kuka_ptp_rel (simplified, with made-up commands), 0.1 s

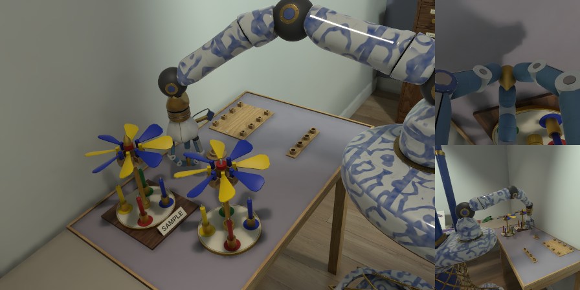R joints -10 70 34 61 -38 60 -93, 603 263 59, 0 -1 -100, -74 67 -1, 12, tips 0 -15 145, 13 7 145, -12 7 145. Torso joints 562. Base. Camera -152 776 761, 62 -52 -59, -69 -71 -10

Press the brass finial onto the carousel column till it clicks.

PTP_REL {A1 2.47, A2 -4.09, A3 2.13, A4 4.70, A5 -0.33, A6 0.58, A7 1.46}
GRIP(0.6)
